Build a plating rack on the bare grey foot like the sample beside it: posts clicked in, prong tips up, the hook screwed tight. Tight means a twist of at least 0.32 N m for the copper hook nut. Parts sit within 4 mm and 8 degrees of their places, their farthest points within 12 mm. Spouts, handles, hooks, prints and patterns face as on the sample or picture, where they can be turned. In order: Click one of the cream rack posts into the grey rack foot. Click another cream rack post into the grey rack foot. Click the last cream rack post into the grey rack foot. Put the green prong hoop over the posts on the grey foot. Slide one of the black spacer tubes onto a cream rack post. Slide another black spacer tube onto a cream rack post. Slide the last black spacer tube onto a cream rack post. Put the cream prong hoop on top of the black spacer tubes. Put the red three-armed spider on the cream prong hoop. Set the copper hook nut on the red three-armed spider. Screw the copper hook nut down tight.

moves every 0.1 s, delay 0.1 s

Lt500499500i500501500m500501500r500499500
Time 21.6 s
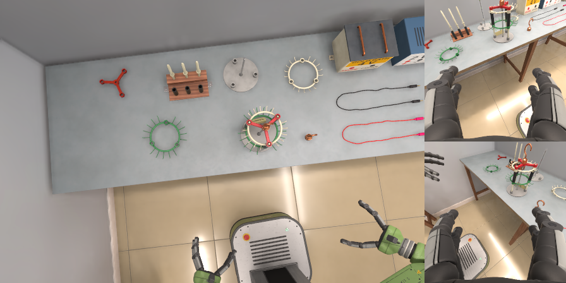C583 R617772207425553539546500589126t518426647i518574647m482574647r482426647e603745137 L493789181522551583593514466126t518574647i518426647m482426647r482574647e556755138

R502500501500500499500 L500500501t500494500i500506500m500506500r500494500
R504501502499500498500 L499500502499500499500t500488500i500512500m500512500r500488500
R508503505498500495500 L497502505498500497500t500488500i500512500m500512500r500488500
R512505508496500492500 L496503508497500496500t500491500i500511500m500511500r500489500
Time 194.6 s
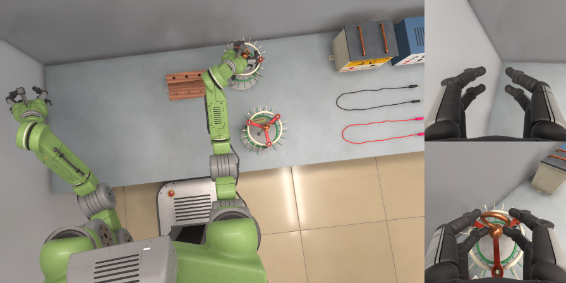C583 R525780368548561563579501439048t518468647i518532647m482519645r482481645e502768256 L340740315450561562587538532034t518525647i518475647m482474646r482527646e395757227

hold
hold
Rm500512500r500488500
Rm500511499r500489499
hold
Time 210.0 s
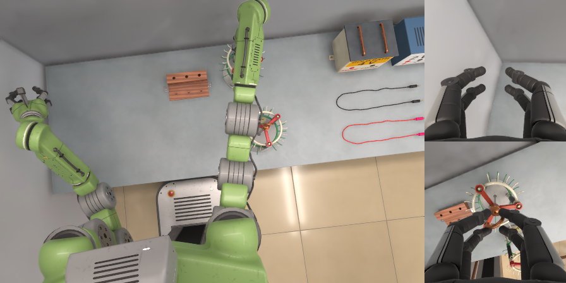C583 R524770366500600500595500470012t518486646i518514647m482514647r482485646e515719290 L340740315450561562587538532034t518525647i518475647m482474646r482527646e395757228

R500483498500486500500
R500478498500468500500
R500480498500463500500
R500487498500454500500
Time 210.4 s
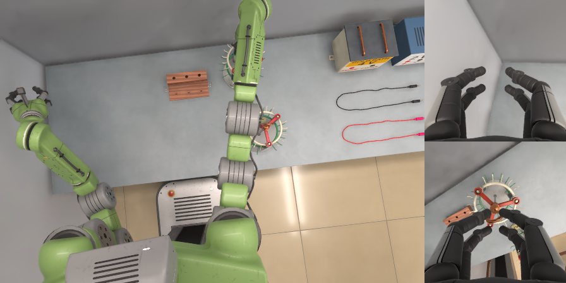C583 R524764366500600500596500471013t518486646i518515646m482514647r482485646e515717290 L340740315450561562587538532034t518525647i518475647m482474646r482527646e395757228

R500495498500445500500
R500499498500441499500e500512505 Le500499501
R500500498500441499500
R500499498500441500500e500504503
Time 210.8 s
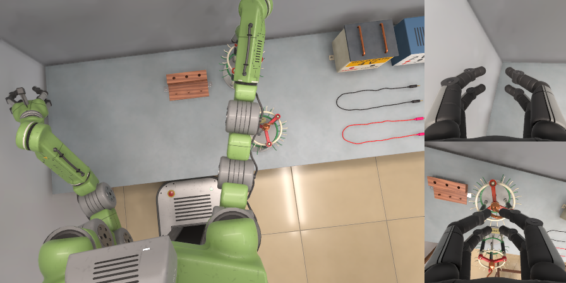C583 R524761366500600501590499545013t518486646i518515646m482514647r482485646e515718291 L340740315450561562587538532034t518525647i518475647m482474646r482527646e395757227

R499499498499440500500
R500499498500440500500e500499503
R500499498500440500500
R500499498500440500500e500498501 Le500500501
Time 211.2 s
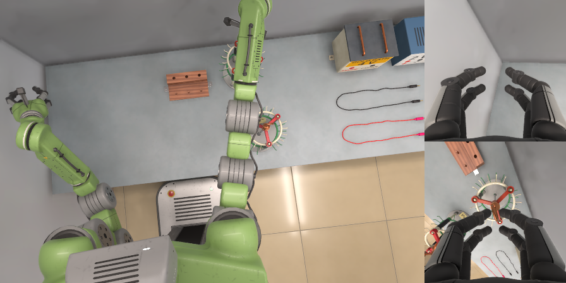C583 R524761366500600500523500597013t518486646i518515646m482514647r482485646e515720291 L340740315450561562587538532034t518525647i518475647m482474646r482527646e395757227

R500500498500440500500e499497501
R500499498500440500500
R500499498500440499500
R500499498500440499500
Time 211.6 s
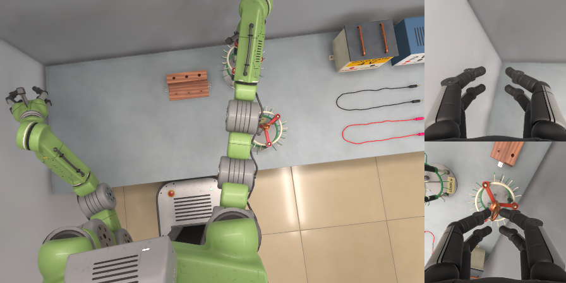C583 R524761366500600500440500580013t518486646i518515646m482514647r482485646e515720291 L340740315450561562587538532034t518525647i518475647m482474646r482527646e395757227

R499499498500440500500
R499499498500441500500
R500499498500441500500
R500499498500440500500
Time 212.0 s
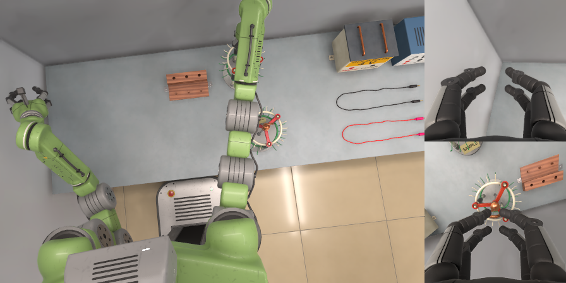C583 R524761366500600500400500505013t518486646i518515646m482514647r482485646e515723292 L340740315450561562587538532034t518525647i518475647m482474646r482527646e395757227

R500499498500440499500
R500500497500440499500
R499499497500441500500
R500498497500441500500
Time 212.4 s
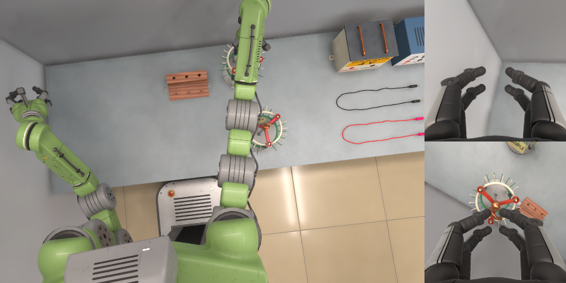C583 R524761366500600500432500426013t518486646i518515646m482514647r482485646e515725293 L340740315450561562587538532034t518525647i518475647m482474646r482527646e395757227

R500499498500444500500
R500499498500465500500
R500499497500486500500
hold
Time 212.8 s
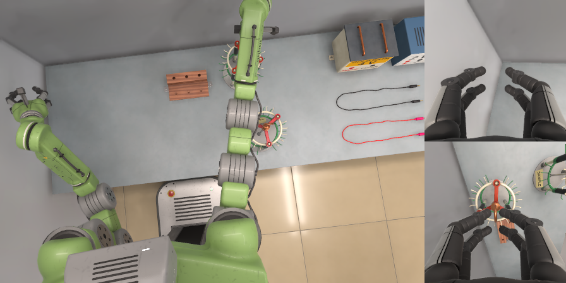C583 R524761366500600500498500400013t518486646i518515646m482514647r482485646e516726294 L340740315450561562587538532034t518525647i518475647m482474646r482527646e395757227

hold
R499507497500504500500
R499515497500507500500
R499519497500508500500
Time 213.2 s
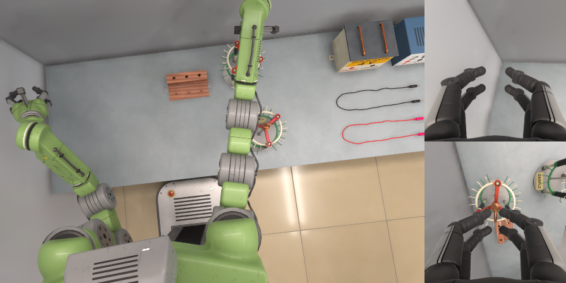C583 R524762366500600500499500400013t518486646i518515646m482514647r482485646e516727294 L340740314450561562587538532034t518525647i518475647m482474646r482527646e395757227

R499518498501511500500
R500511498501529500500
R500503498500548500500
R500499497500557500500
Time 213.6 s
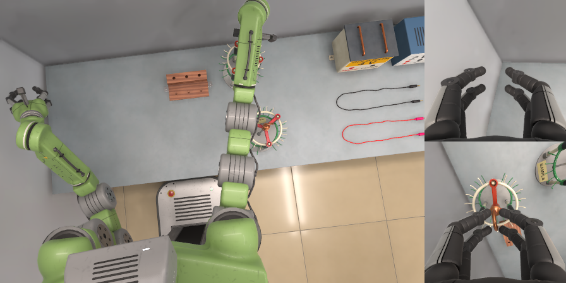C583 R524770366500600501475501403013t518486646i518515646m482514647r482485646e515732293 L340740315450561562587538532034t518525647i518475647m482474646r482527646e395757227

R499499497500559500500
R499499498500560500500
R500499498500560500500i500499500m500497499r500501500
R500499497500560500500t500506498i500492498m500491497r500507498
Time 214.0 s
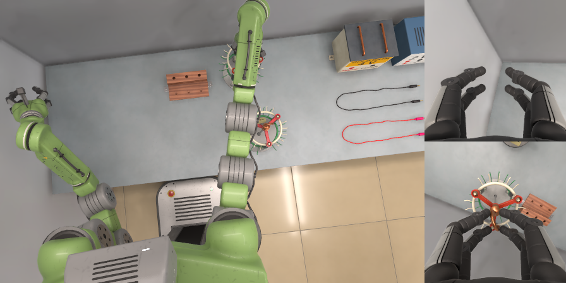C583 R523770366500600500411500455014t518485647i518515646m482515647r482485646e515730292 L340740315450561562587538532034t518525647i518475647m482474646r482527646e395757227

R500499498501560500500t500510496i500486495m500485494r500513495
R500499498501560500500t500511495i500485493m500484493r500515493
R500498498500559501500t500506498i500493497m500490496r500507497
R500498497500560501500t500504499i500498499m500494498r500503499
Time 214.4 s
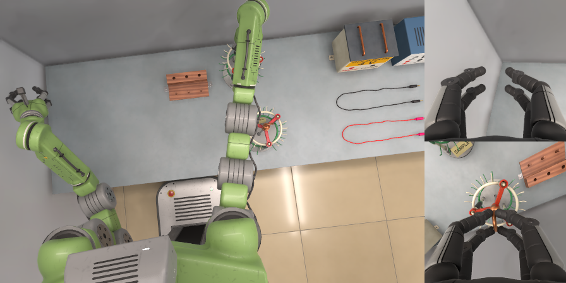C583 R523770366501600500408501539002t518489645i518507644m482510645r482492644e515727291 L340740315450561562587538532034t518525647i518475647m482474646r482527646e395757227

R500498497501559500500t500502500i500501501m500496499r500500501
R500498497501559500500t500501500i500502501m500497499r500499501
R499498498500560500500t500499500i500502501m500498500r500498501
R500498498500560500500i500502501m500499500r500498501e500490500
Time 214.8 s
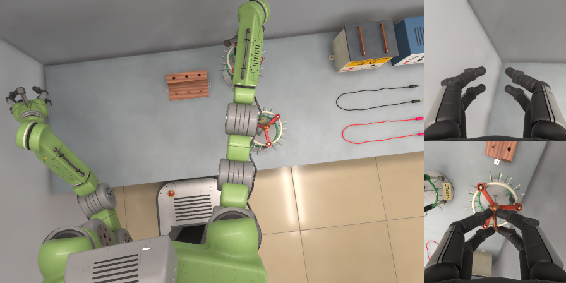C583 R524770366500600501470500596004t519489646i518508645m482511646r482492645e515723290 L340740315450561562587538532034t518525647i518475647m482474646r482527646e395757227

R500499498500560500500i500502501r500497501e500496502
R500499498501559500500i500502501m500499499e500499502
R499499498501559500500t500500501i500502500e500498501
R499499498501560501500i500502500r500498500e500500502
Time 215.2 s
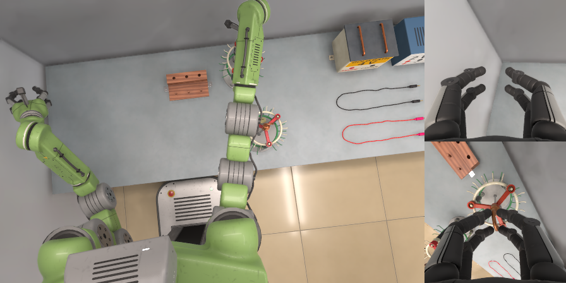C583 R524770366501600500554500584008t519487646i518510646m482513647r482489646e515720290 L340740315450561562587538532034t518525647i518475647m482474646r482527646e395757227

R500499498500560501500e500500501
R500499498500560500500e500499502
R500499498500560500500m500498500r500499501e499499502
R499499498500560500500t500501499
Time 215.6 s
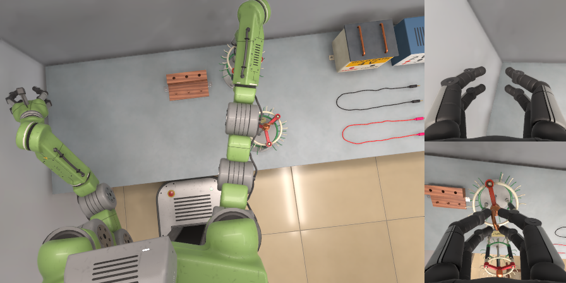C583 R524770366500600500599500512010t519486647i518512646m482514647r482488646e515720290 L340740314450561562587538532034t518525647i518475647m482474646r482527646e395757227

R500498498501554500500e500495499
R500491498e500496500
R500483498500501500500e500494502
R500478498500486500500e500490504
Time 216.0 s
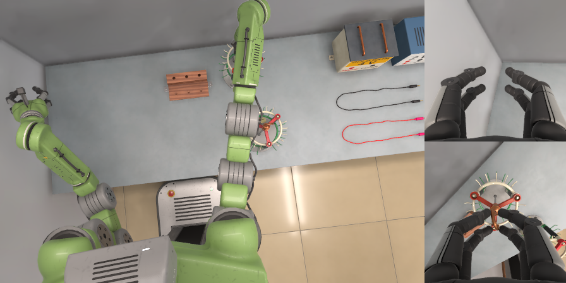C583 R524769366500600501584500446011t519486647i518512646m482514647r482487647e515718289 L340740315450561562587538532034t518525647i518475647m482474646r482527646e395757227

R500481498500481500500t500499500i500502501m500501500r500499500e500491504
R500488498500467500500e500494502
R500495498500452500500e500502504 Le500499501
R500499498499445500500m500501500e500509504 Le500498501
